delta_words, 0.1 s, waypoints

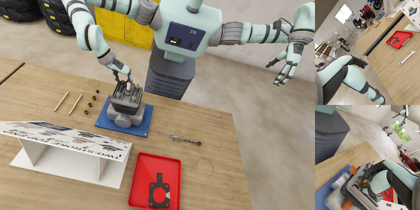R -58 450 430, 0 100 0, 99 0 -13, 18, tips 12 24 105, 20 55 105, 5 54 106. L 507 268 413, 0 100 0, 14 0 99, 81, tips 13 10 103, 18 -89 104, 3 -90 105. Base. Camera 665, 17 79 59, 98 -20 0

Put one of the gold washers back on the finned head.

R up 4 ccw 1 open 9t500494500i500507500m500506500 L left 1 tipaway 0 B501500500
